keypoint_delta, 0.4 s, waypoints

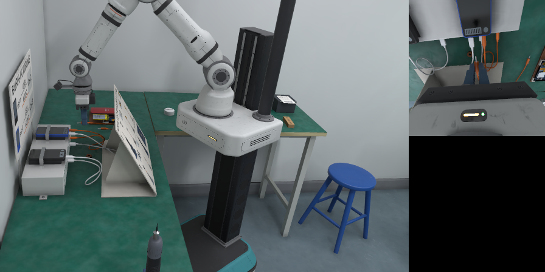R -383 680 1380, 5 100 2, -22 -1 98, 8. Base. Camera 828, 6 44 89, 99 -13 0

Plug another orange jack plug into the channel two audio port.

R496552446495499507498499490 B500500500
